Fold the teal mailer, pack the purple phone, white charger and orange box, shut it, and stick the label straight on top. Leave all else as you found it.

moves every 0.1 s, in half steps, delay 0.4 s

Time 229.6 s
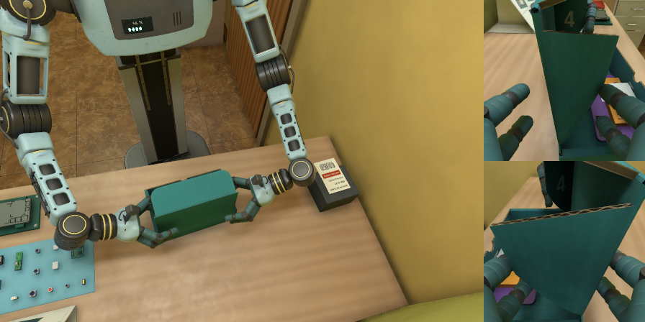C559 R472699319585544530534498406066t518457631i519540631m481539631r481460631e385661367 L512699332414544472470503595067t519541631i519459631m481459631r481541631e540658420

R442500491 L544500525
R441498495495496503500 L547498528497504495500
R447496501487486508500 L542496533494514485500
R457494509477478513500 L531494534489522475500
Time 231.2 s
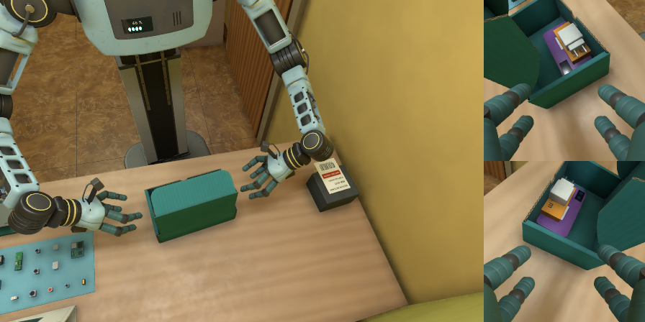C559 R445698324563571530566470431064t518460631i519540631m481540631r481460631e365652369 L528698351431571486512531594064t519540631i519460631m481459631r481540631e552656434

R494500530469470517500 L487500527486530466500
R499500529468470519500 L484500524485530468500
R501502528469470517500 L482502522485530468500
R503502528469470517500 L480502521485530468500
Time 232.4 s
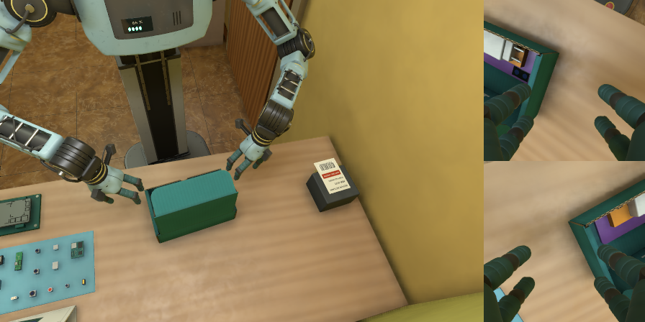C559 R442700337525597505597476494064t518460631i519540631m481540631r481460631e360646368 L522700363477597489574525563064t519540631i519460631m481459631r481540631e558653443

R537506502468472519500 L475506481485530468500
R534504501472474516500 L476504484487526470500
R521502501 L485502489
hold
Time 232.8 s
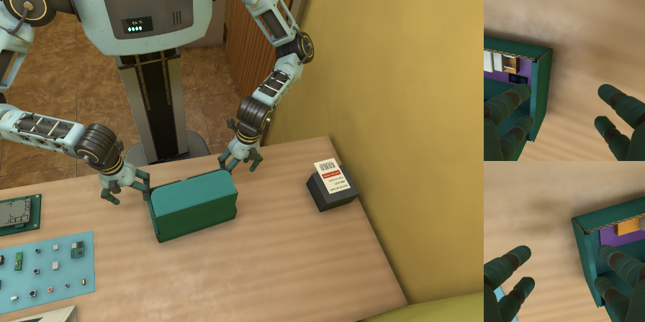C559 R447701338515598491598486515064t518460631i519540631m481540631r481460631e365649366 L519701362494598483587513547064t519540631i519460631m481459631r481540631e557654439

R503500503497498501500
hold
hold
hold
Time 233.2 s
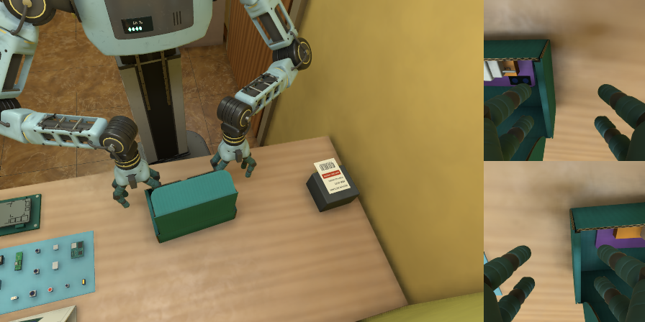C559 R452702337508597477595499530064t518460631i519540631m481540631r481460631e372653364 L515702358507597476595501532064t519540631i519460631m481459631r481540631e554654435

hold
L499500502
L499502502
hold
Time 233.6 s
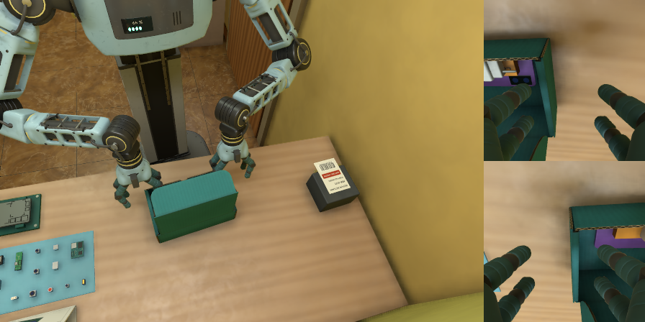C559 R453702337508597476595500531064t518460631i519540631m481540631r481460631e373653363 L515702358508597475595500532064t519540631i519460631m481459631r481540631e554654434

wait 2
R503506491500496500500 L499510497500496500500
R506514481498492499500 L500524494501490498500
R508528475498490499500 L501544490
R508540477498492499500 L503560491
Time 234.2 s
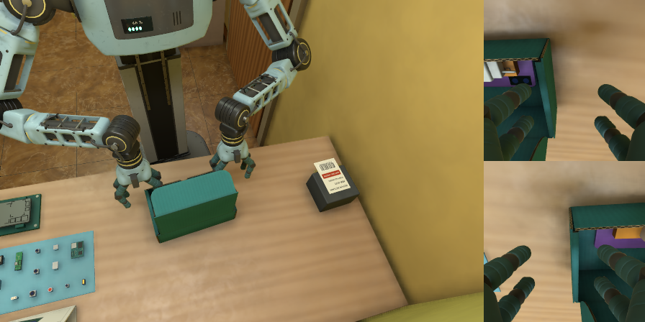C559 R453702337508597476595500531064t518460631i519540631m481540631r481460631e373653364 L515702358508597475595500532064t519540631i519460631m481459631r481540631e554655434

R506558483 L503570491
R503570491 L503570492
R501570496501498498500 L502558494
R501560498 L501544498
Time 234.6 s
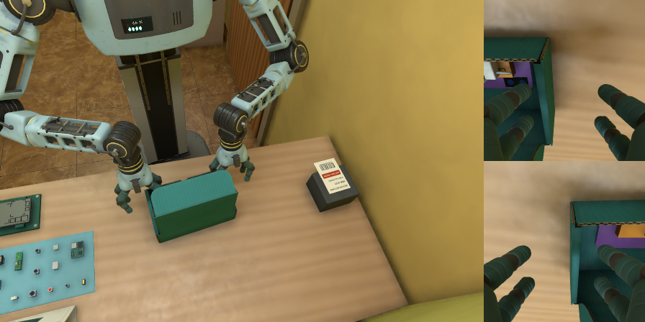C559 R454705334509597476594500535064t518460631i519540631m481540631r481460631e374653363 L515707357510597476593499536064t519540631i519460631m481459631r481540631e553656434

R502548501 L500534500
R504538501 L497528501
R508522503 L496520499
R509510505 L492510497
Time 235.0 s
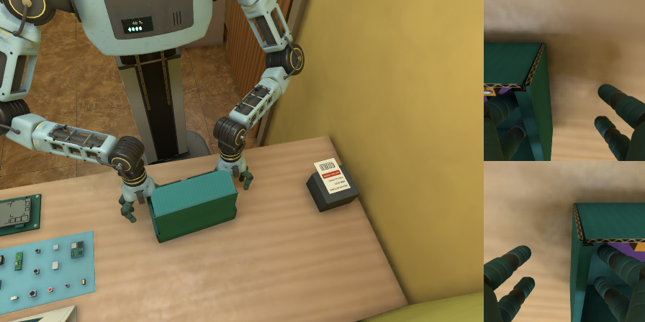C559 R454717332509597476593500537064t518460631i519540631m481540631r481460631e375655364 L516718355510597476593499536064t519540631i519460631m481459631r481540631e550658433

R513502506 L491504497
R513500506 L489502496i500498500
R511498504 L491500497
R508496501i500504500 L493498496i500494500
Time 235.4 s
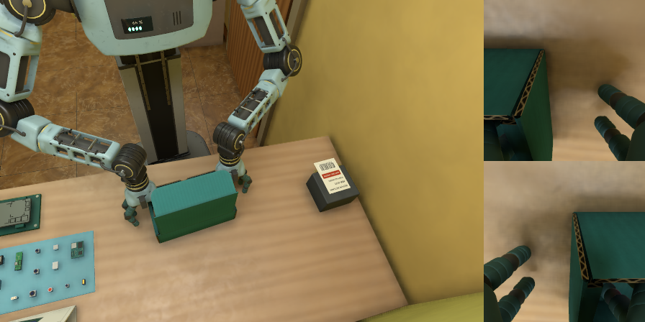C559 R455723332510597476593500537064t518460631i519540631m481540631r481460631e377657366 L515723355510597476593500536063t519540631i519461631m481459631r481540631e548659433

R507496492i500507500 L496498492i500491501
R508496484i500509501 L498498487498498499500i500490501
R508496477i500511501 L499498483i500488501
R508498477i500512501 L500498481i500487500
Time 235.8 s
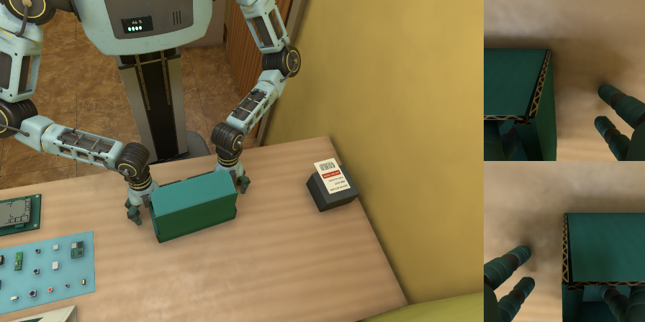C559 R457723333510597476593500537058t518460631i519534631m481540631r481460631e379657366 L514723354509597476593500536058t519540631i519466631m481459631r481540631e547659433

R506500483i500513500 L501500485i500486500
R502502488i500514500 L503502492500500500500i500485500
R494502492i500515500 L508502501i500484499
R487498494i500516499 L513498504i500483499
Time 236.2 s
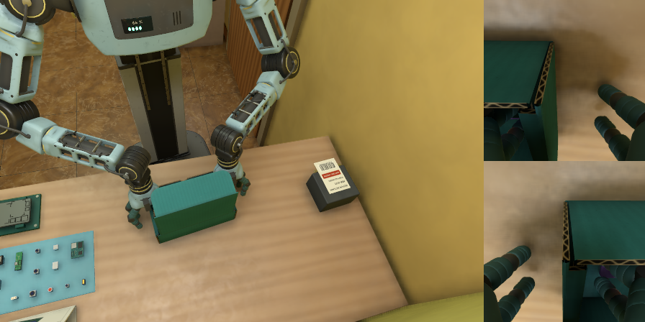C559 R458722330510597476593500537057t518460631i519534631m481540631r481460631e380657365 L514723352510597476593500536058t519540631i519466631m481459631r481540631e547659431

R485484499i500515499 L512486508i500484499
R487464506i500513499 L504466512
R488438517 L498438518
R487418525i500502500 L492416525i500495500
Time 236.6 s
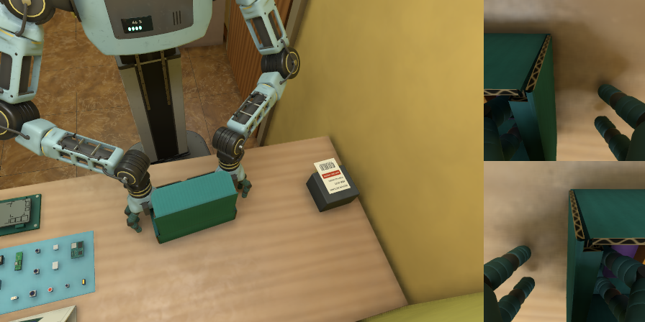C559 R458723328510597476593500537060t518460631i519536631m481540631r481460631e380657364 L515723351509597476593500536061t519540631i519464631m481459631r481540631e547659430

R486406529i500493500 L491404528i500506501
R488406530i500490500 L489406528i500510501
R491434520 L494432519i500510501
R494464511 L496464511i500506500
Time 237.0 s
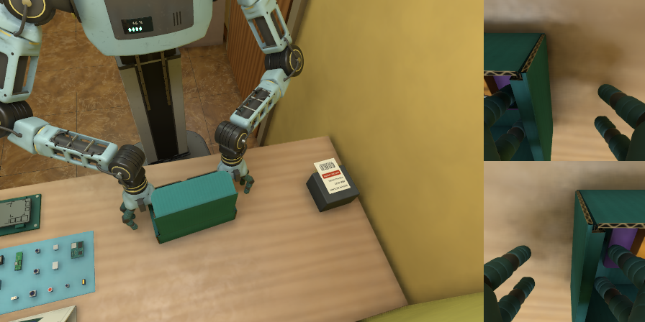C559 R455716329510597476593499537074t518460631i519550630m481540631r481460631e377655363 L516716353509597476593500536075t519540631i519449630m481459631r481540631e549658432

hold
hold
Li500501500
hold
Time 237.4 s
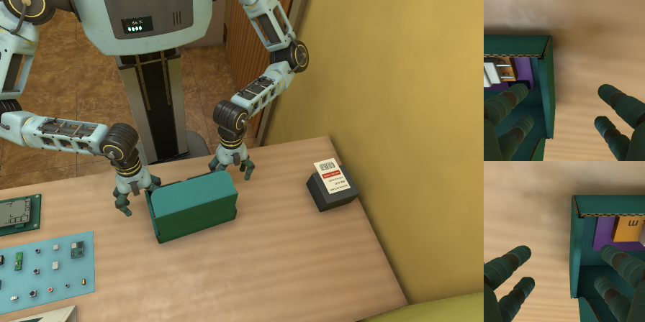C559 R453702333510596476593499537066t518460631i519542631m481540631r481460631e373652362 L515702357510596475593500536066t519540631i519458631m481459631r481540631e553655433

R496486507501508503500 L492498510498500499500
R487460515506522506500 L478500522496500499500
R480436521509536509500 L465502535492500497500
R475422523511542510500 L458504543492500497500
R478418522513544511500e527494477 L457502547491500497500
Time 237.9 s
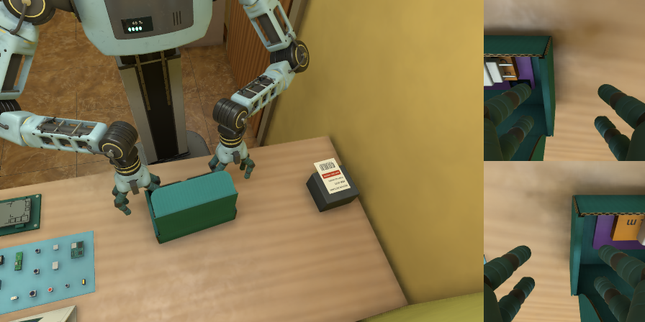C559 R453701333510597476593500537065t518460631i519541630m481540631r481460631e373652362 L515702357510597476593500536065t519540631i519460631m481459631r481540631e553655433

R484420518513546511500e531482464 L457502547492500497500
R494422511515546511500e540470450 L458502545491500497500
R507426504515546511500e543446434 L456504544492500497500
R518428497515546511500e544424424 L456506538491500497500
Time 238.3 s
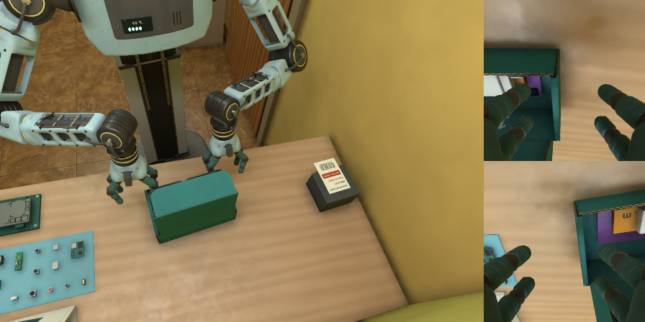C559 R450691336501598480598502518065t518460631i519541630m481540631r481460631e375652361 L509702362511595472593500536064t519540631i519460631m481459631r481540631e552657436

R523428495513546513500e542410423 L454510529489500496500
R523428493513546513500e544408432 L453518516487500496500
R526430492513546511500e544414445 L450524504485500495500
R534440488514546509500e549422455 L449528496483500494500
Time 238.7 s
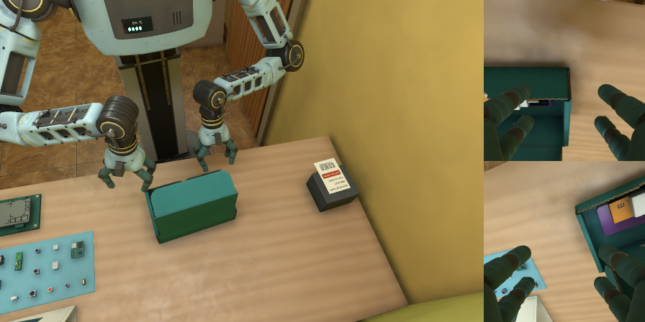C559 R449679338491599489599508492065t518460631i519541630m481540631r481460631e380647353 L502703370513594467593500536064t519540631i519460631m481459631r481540631e551659439

R544454483514546509500e558432465 L451530490483500494500
R556468477514546509500e565436471 L453528489483500494500
R565478471513546511500e573442478 L458526488485500495500
R570486468513546511500e579444484 L464522488487500496500
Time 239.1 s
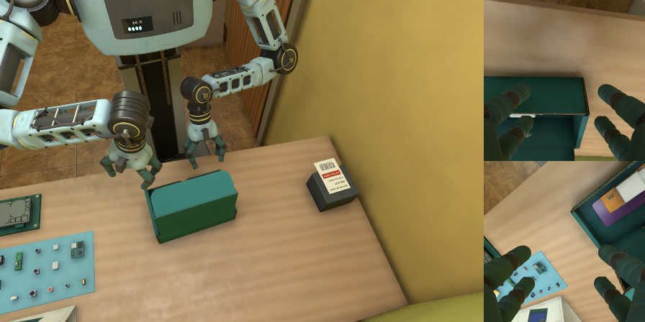C559 R453667337483599500593516467065t518460631i519541631m481540631r481460631e388633342 L494706372516590460593500536064t519540631i519460631m481459631r481540631e546662441

R572490467514544509500e581448491 L470518488489500496500
R572492467512544508500e583452498 L477514488491500497500
R571496469512544508500e585454505 L479514487491500497500
R566504472509546509500e587460510 L481512487492500497500
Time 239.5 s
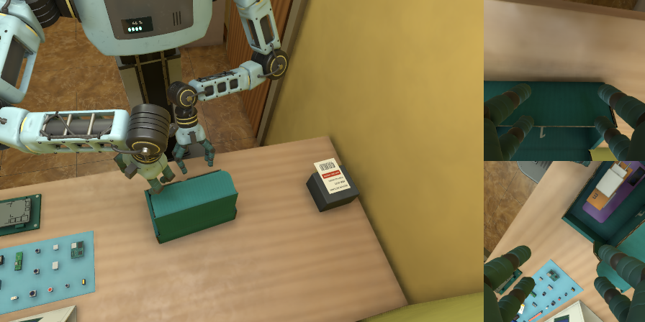C559 R463662332479597514580526445065t518460631i519541630m481540631r481460631e398621336 L486711369519586452593500537064t519540631i519460631m481459631r481540631e540665439

R561514474509546509500e585478518 L483512488492500497500
R554524478510544508500e579496522 L483512488492500497500
R546534484510540508500 L480512489492502497500
R533544490509532505500 L484510491494502498500
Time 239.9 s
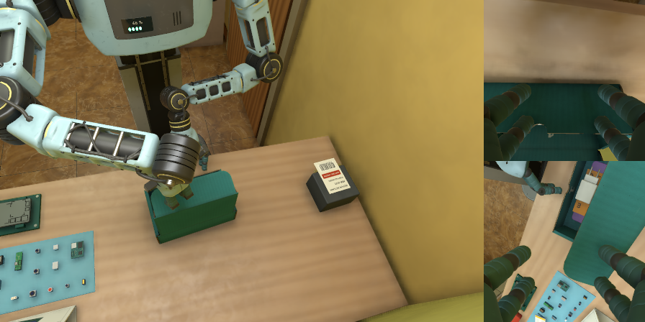C559 R473661328478594526563534431065t518460631i519541630m481540631r481460631e412613335 L483713367521583448593500537064t519540631i519460631m481459631r481540631e535667437

R520552496505522504500
R510546501 L496502499498500499500
R503530503
hold
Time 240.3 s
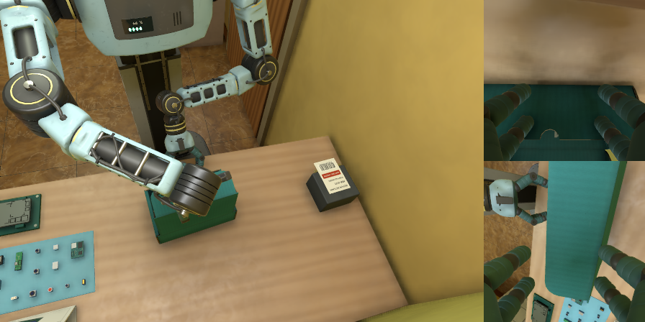C559 R484665323481590539539544419065t518460631i519541631m481540631r481460631e426610339 L479716364522580444593500537064t519540631i519460631m481459631r481540631e532668436

hold
hold
hold
R494498511 L501500498
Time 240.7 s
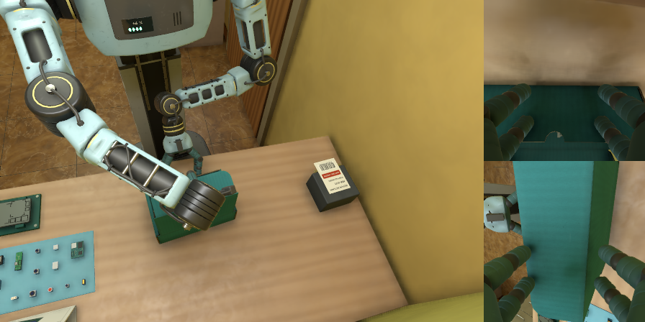C559 R486671323483589542532546417065t518460631i519541631m481540631r481460631e432614342 L479716364522579443593500536064t519540631i519460631m481459631r481540631e531668435

R489496520 L500500494
R484504530500502500500 L500500494
R481514538
R482524542496500499500
R480530546492500497500
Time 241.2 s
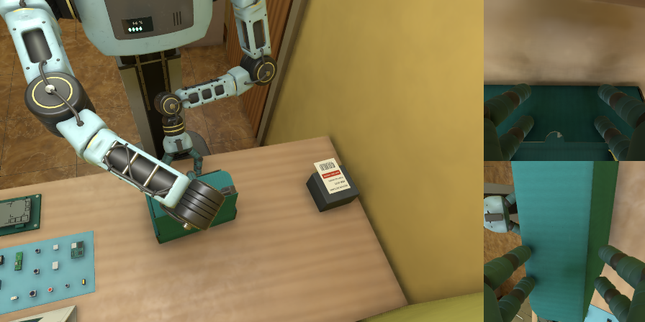C559 R486672323483589542533545417065t518460631i519541630m481540631r481460631e431614341 L479716363522579443593500536064t519540631i519460631m481459631r481540631e531668435

R482536549484500492500
R479540550476500490500r500500499e433508486
R480542548466500487500
R480546548463500485500i500499501 Lm500501500
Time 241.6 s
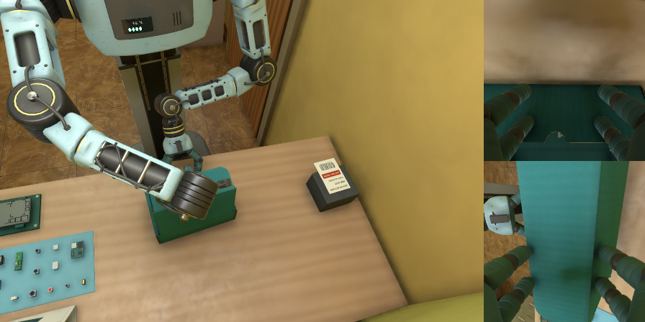C559 R484673327483589542532545417065t518460631i519541630m481540631r481460631e424616339 L479716363522579443593500536064t519540631i519460631m481459631r481540631e531668435

R483550545460500482500i500498501
R487552540460500482500
R490554530460500482500m500498501
R492554523463500484500i500497500
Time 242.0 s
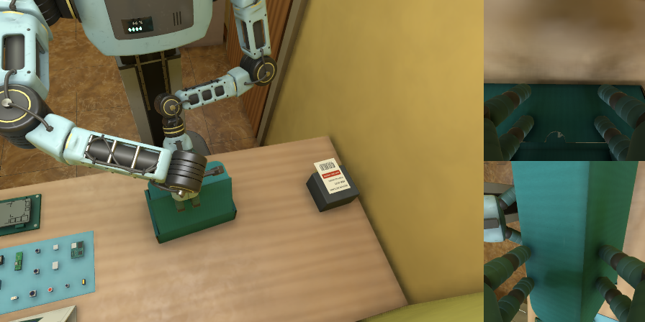C559 R481680336488595529534531411065t518460631i519541630m481541631r481460631e413618336 L479716362522579443593500536064t519540631i519460631m481460631r481540631e531668435

R496548513469500485500
R498542506474498489500r500501501
R499534502482500492500m500497500
R500528500485500495500t500502501i500497501r500502501
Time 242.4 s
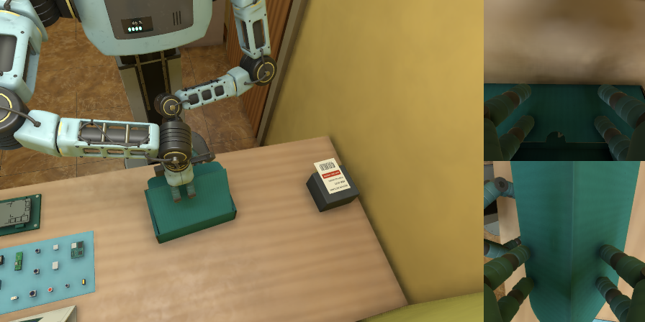C559 R478689341498600504536505407066t518459631i519541631m481541631r481459631e405620336 L479716363522579443593500536064t519540631i519460631m481460631r481540631e531668435

hold
Rm500498499
Rt500501500
Rt500504499i500493499m500493499r500507499
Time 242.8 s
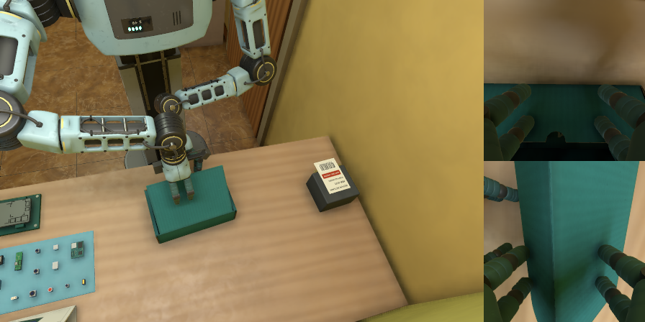C559 R478696343504599489536488407065t518459631i519540631m481541632r481459631e403622336 L479716363522579443593500536064t519540631i519460631m481460631r481540631e531668435

R500502500t500506499i500491499m500491500r500509499
Rm500492500
hold
Rt500501500i500494500m500495500r500504500 Lt500498500i500502500m500502500r500498500
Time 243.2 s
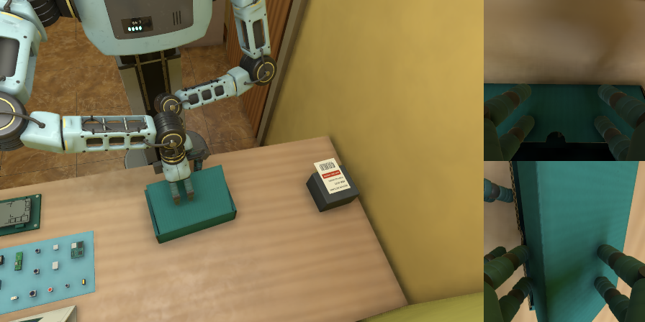C559 R478698343506598483535482408064t518459632i519540632m481540631r481459631e403623337 L479716363522579443593500536064t519540631i519460631m481460631r481540631e531668435

R501506503498500499500t500500501i500497500m500497500r500501500 Lt500488500i500512500m500512500r500488500
R504514506494500498500t500499500i500498500m500499500r500500501 L501500503
R503520511491502497500t500499500i500499500m500500501r500499500 L509498516502500501500t500496499i500507499m500507499r500493499
R499520515491502497500t500499500i500501500m500501500e508506503 L521498532504500501500t500486497i500521495m500522495r500478495
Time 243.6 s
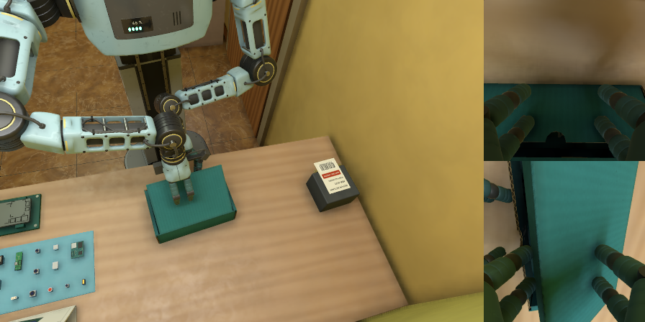C559 R478699342507598483535482408058t518463631i519537631m481537631r481463631e403623337 L479716362522579443593500536064t519540631i519460631m481460631r481540631e531668435

R497520516496500499500m500501500 L541494547506500502500t500477492i500534487m500534487r500466487
R496518513505500504500r500499500 L559490556508500503500t500499500i500501500m500501500r500499500e567480539
R496518511518500508500t500500499 L582484557t500509503i500488504m500487504r500513504
R497516509530500512500 L599480556505498504500i500481506m500481506r500519506
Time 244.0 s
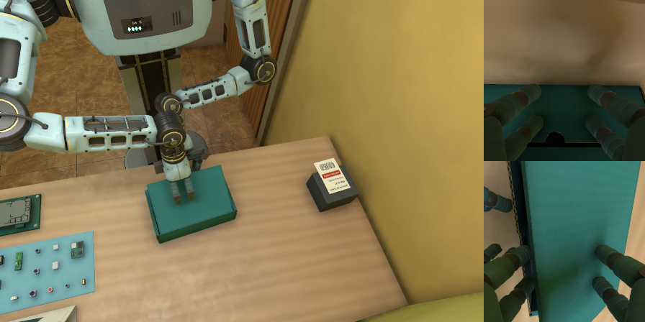C559 R479701343508598480534478409060t518461631i519538631m481538631r481461631e403625337 L479716364522579443593500536044t519530631i519470631m481471631r481530631e531668435

R497516508530500512500t500501500i500497500m500497500r500503500 L606478548500492506500
R497516508525500508500t500500501i500499500m500499500r500501500 L603478539494484511500
R498518506517500506500i500499500 L596480528489476515500
R499514504i500499500r500499500 L572486518489476515500
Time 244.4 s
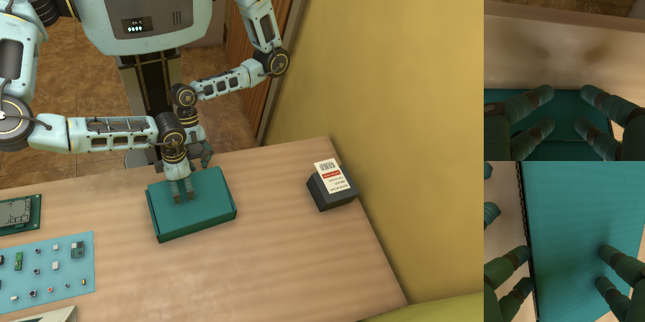C559 R478704345506598483535482408064t518460631i519540631m481540631r481460631e404625337 L490714373521581446593500536030t519525630i519479630m481479630r481521630e541665442

R497510501506500502500 L541492509
R497504501i500499500
R497502501 L502500501498498499500
hold
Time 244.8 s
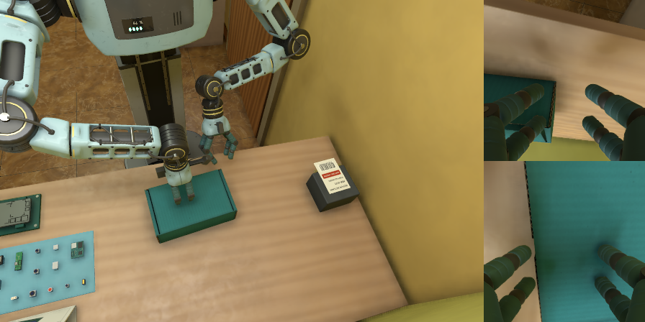C559 R478706347502600496535496406064t518460631i519540631m481540631r481461631e405627338 L506711378520582446590507543039t519528631i519473631m481473631r481527631e556656453

L497500501
hold
L499498502
R497502501m500499501 L510496501497496503500
